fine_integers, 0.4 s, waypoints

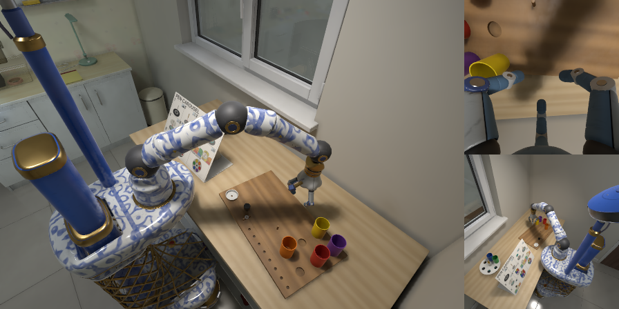R 529 -349 869, 0 0 -100, 59 80 0, 63, tips 0 -39 141, 34 20 141, -34 20 141. Base. Camera -59 -617 1675, 45 55 -70, 78 -63 0
52913,-34887,86900,-9809,-29803,-36,6305,0,-3932,14099,3427,1988,14129,-3447,1959,14144,0,0,0

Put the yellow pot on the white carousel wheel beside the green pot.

51038,-46777,84711,-12099,-29032,49,6298,0,-3862,14107,3438,1975,14097,-3450,1937,14126,0,-7,-2
